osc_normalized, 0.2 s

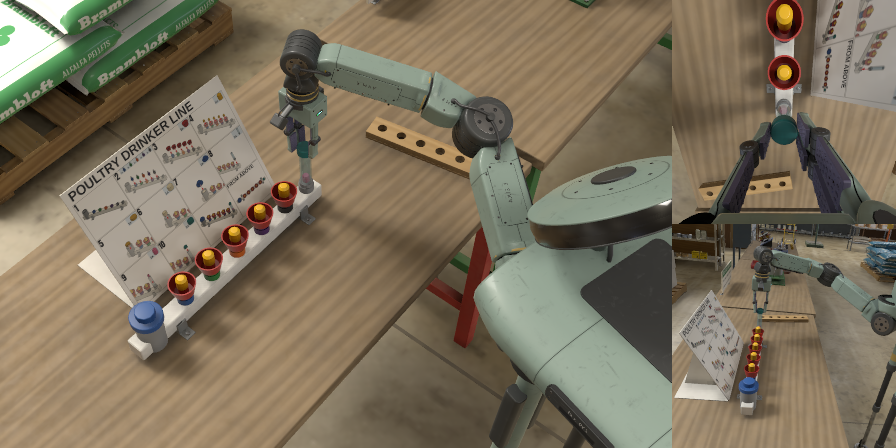R 807 78 189, 0 0 -100, 96 26 0, 32. Base. Camera -235 739 1528, 50 -35 -79, -58 -82 0

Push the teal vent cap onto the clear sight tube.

[-0.001, 0.000, -0.060, 0.000, 0.000, 0.000, 0.62, 0.000, 0.000, 0.000]
